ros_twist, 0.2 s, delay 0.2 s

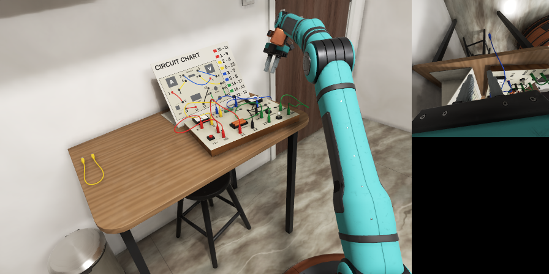R 976 -114 881, -20 44 -87, -88 -47 -4, 30. Base. Camera -186 347 1298, 85 -7 -52, -17 -97 -15

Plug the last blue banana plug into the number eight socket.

twist: {linear: {x: 0.037, y: -0.062, z: -0.179}, angular: {x: 0.16, y: 0.15, z: -0.08}}
gripper: {position: 0.030}
cmd_vel: {linear: {x: 0.000, y: 0.000}, angular: {z: 0.00}}
